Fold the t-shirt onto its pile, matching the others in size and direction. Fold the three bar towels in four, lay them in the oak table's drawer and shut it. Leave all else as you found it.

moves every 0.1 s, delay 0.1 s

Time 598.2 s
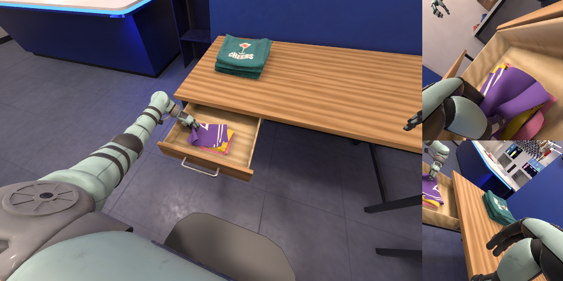C556 R616571295490597522456476587038t513514605i518565605m503565605e629563200 L470645362525597496409525533000t516462602i513450605m504453605e429592305 E520548

L499498499
hold
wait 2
R499501499e501498500 L500497499e501504500
R499506500e503497498 Le497510499
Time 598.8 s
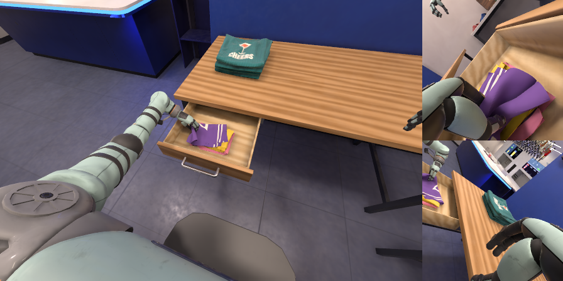C556 R616571295490597522456476586038t513514605i518565605m503565605e630563200 L470644362525597496409525533000t516462602i513450605m504453605e429593304 E520548

R500510500e503499498 Le493515499
R500513499e503503498 L499497500e491518500
R499515499500500500500e503507499 Le490520500
R499516499e503510500 Le489521501
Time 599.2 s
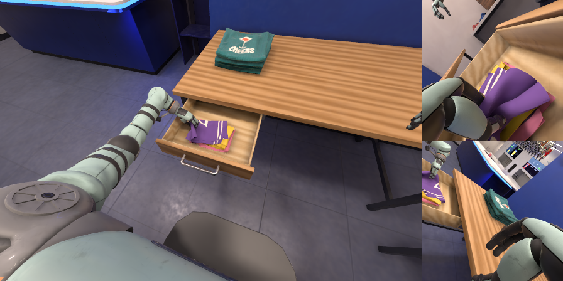C557 R615571293490597521456476587038t513514605i518565605m503565605e630558195 L469638359525597497409524533000t516462602i513450605m504453605e423594301 E520548

R499516499e503512500 Le489521502
R499516499e502512500 L499498499e490520503
R499513499500500500500e502512501 L500499499e492517503
R499511498e502511501 Le494514504
